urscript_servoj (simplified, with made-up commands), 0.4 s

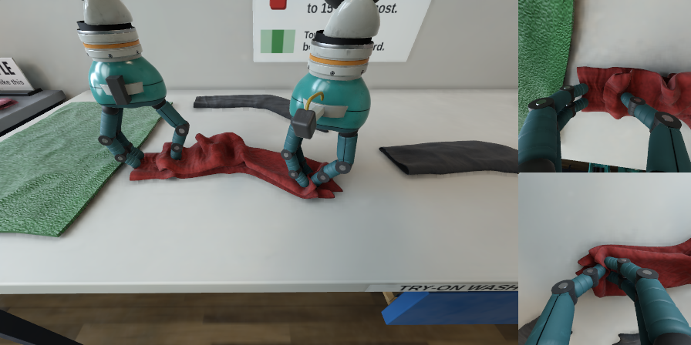R joints 81 42 -80 99 80 -78 14, 432 -81 840, 0 0 -100, 50 87 0, 0, tips 0 -7 146, 12 7 147, -12 9 147. L joints 80 51 -80 92 -96 76 -22, 483 176 845, 0 1 -100, 17 -99 -1, 47, tips 0 32 146, 12 -31 147, -12 -31 146. Torso joints 482. Base. Head 0 40. Camera 193 0 1047, 77 0 -64, 0 -100 0
right: servoj([1.4127, 0.7292, -1.4001, 1.7210, 1.3985, -1.3673, 0.2474])
right: rq_move(255)
right: set_thumb([0.000, -0.007, 0.146])
right: set_index([0.012, 0.007, 0.147])
right: set_middle([-0.012, 0.009, 0.147])
left: servoj([1.3909, 0.8983, -1.3900, 1.6061, -1.6761, 1.3306, -0.3908])
left: rq_move(161)
left: set_thumb([0.000, 0.032, 0.146])
left: set_index([0.012, -0.031, 0.147])
left: set_middle([-0.012, -0.031, 0.146])
set_torso([0.482])
set_base([0.000, 0.000, 0.0000])
set_head([-0.0012, 0.6995])

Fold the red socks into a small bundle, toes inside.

right: servoj([1.4095, 0.7278, -1.4040, 1.7174, 1.3970, -1.3672, 0.2467])
right: set_thumb([0.000, 0.020, 0.130])
right: set_index([0.012, -0.013, 0.137])
right: set_middle([-0.012, -0.012, 0.137])
left: servoj([1.3843, 0.8917, -1.3933, 1.5964, -1.6832, 1.3230, -0.3938])
left: rq_move(160)
left: set_thumb([0.000, 0.033, 0.146])
left: set_index([0.012, -0.032, 0.147])
left: set_middle([-0.012, -0.032, 0.147])
